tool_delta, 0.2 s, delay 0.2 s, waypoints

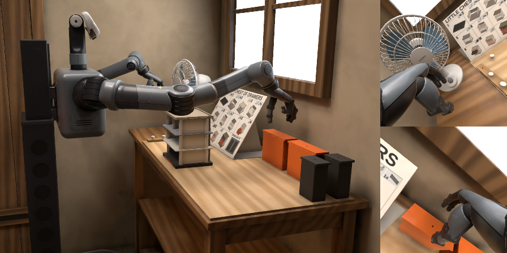R 363 314 1615, 0 100 0, 95 0 32, 70, tips 17 3 124, 27 90 125, 6 90 125, -13 40 67. L -177 303 2148, 0 100 0, -93 0 -36, 50, tips 17 -13 123, 27 -80 124, 6 -80 124, -13 -40 67. Base. Camera 1262, 0 21 98, 100 -1 0

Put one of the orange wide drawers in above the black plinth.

R498499518501500500499t500500500i500500500m500500500r500501500 L500501500500500500501t501499500i500500500m500499500r500500500 B500500500
